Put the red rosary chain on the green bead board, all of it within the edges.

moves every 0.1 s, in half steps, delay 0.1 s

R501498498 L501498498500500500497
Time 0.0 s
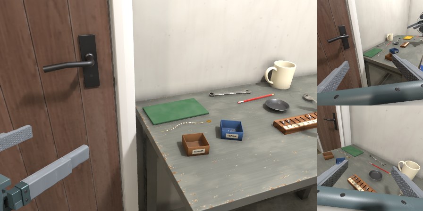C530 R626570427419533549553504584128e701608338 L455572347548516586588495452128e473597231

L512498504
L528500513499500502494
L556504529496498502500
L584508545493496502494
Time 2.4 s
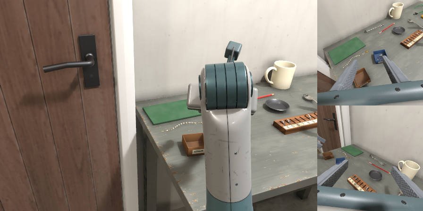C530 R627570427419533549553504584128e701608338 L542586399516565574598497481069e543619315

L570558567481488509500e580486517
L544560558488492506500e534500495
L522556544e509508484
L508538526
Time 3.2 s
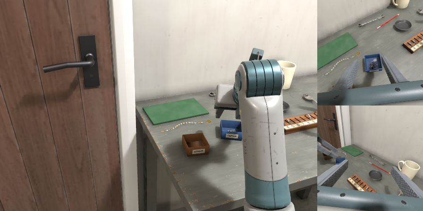C530 R627570427419533549553504584128e701608338 L552597411509572569599500486069e553618316

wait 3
L498498496
L496496495
hold
hold
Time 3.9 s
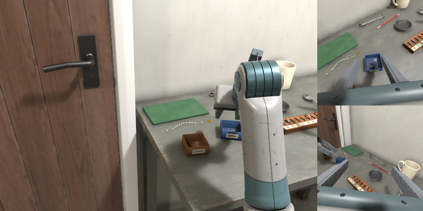C530 R627570427419533549553504584128e701608338 L552597410509572569599500487069e553618315

hold
L502506501500500500460
L504516505500500500460
L507524508500500500460e492508487
L507526508e484510485
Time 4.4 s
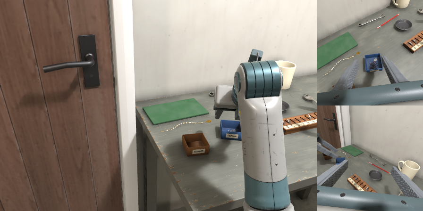C530 R627570427419533549553504584128e701608338 L552599411509572569599500487069e553618314

L507526508e484510485
L507524508
L507526510500502500479
L507530510
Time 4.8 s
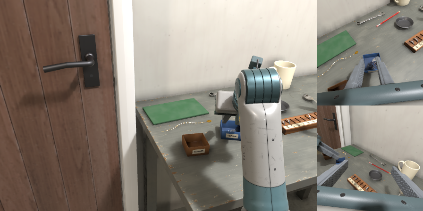C530 R627570427419533549553504584128e701609338 L554603412509572569599500487028e551620312

L505532516
L504536518
L502536521
L503534520
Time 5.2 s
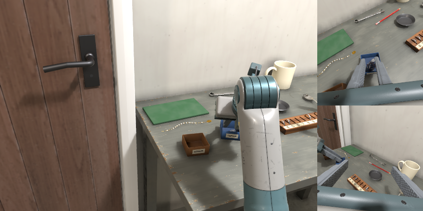C530 R627570427419533549553504584128e701609338 L555609415510572568599500486027e552621310

L502528517e494504491
L500522513
L500514507
hold
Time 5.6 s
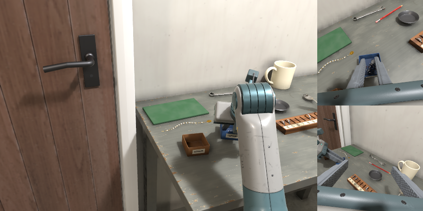C530 R627570427419533549553504584128e701608338 L555613418510572568599500486027e551621309

hold
L498502499501500498473
hold
hold
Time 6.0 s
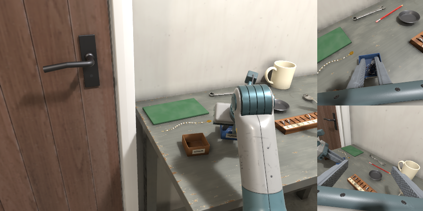C530 R627570427419533549553504584128e701608338 L555614419510572569599500486016e551621309

hold
hold
hold
hold
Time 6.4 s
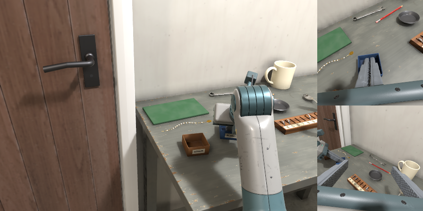C530 R627570427419533549553504584128e701608338 L555614419510572569599500486004e551621308

hold
R500494497 L498500499
R500486497e500488500 L498490499e500488503
R500470497e500474500 L498474499e500472503
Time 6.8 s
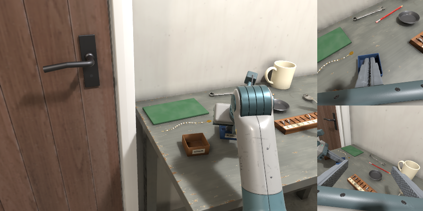C530 R627570427419533549553504584128e701608338 L555614419510572569599500486004e551621308

R497454498e499456502 L498454499e500456503
R498438496e498444506 L500438497e500444507
R498430496e500438507 L500430497e501440508
R500432497e501440506 L500434497e500440507
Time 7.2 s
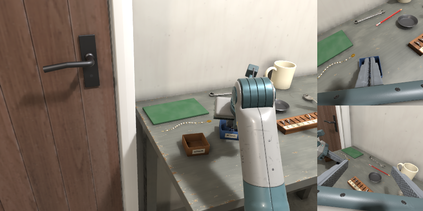C530 R627564427419533549553504584128e701603339 L555608419510572569599500486004e552616309

R498438499e499442504 L498438499e501442506
R498442499e499444502 L498442499e500444503
R498444499e497444500 L498444499e499444502
R497442498e499444502 L500442497e499442502
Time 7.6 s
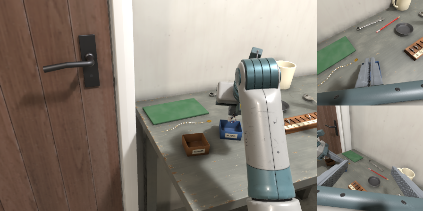C530 R627553427419533549553504584128e702591339 L555597419510572569599500486004e552604310

R498442496e499444502 L500442497e499442502
R498442496e498444499 L498444496e500444500
R500442497e498444499 L497442498e499442502
R498446499e498446496 L497448498e500444497
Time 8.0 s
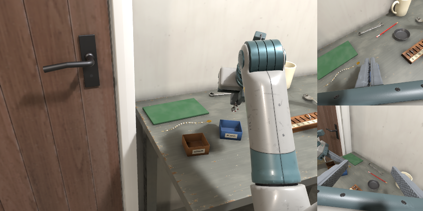C530 R627544427419533549553504584128e702582339 L555588419510572569599500486004e552595309

R498456499e496452492 L498458499e498448493
L500474497
hold
hold
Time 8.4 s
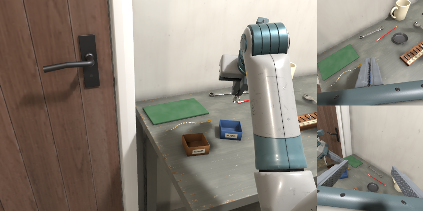C530 R627538427419533549553504585128e701576338 L555582419510572569599500486004e552589308

hold
hold
R498496496
hold
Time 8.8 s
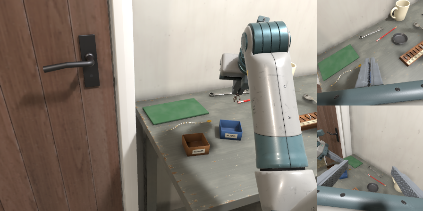C530 R627538427419533549553504584128e701576338 L555582419510572569599500486004e552589308

hold
hold
hold
hold
